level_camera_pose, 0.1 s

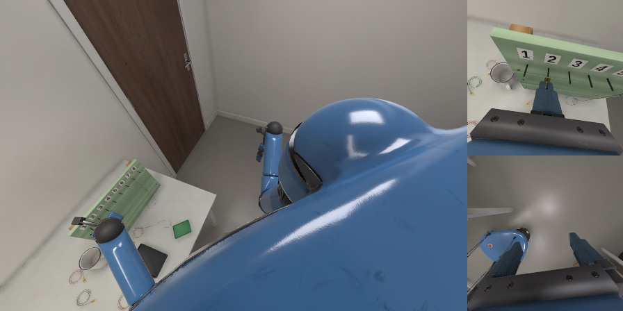R 179 742 517, -2 100 8, 72 -4 69, 94. L -532 702 137, -64 73 25, 36 0 93, 2. Base. Camera 943, 0 82 57, 100 0 0
R545685379498600508572496569094 L367676284436573525536500593002 B500500500

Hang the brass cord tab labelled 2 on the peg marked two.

L365676285436573525536500593005
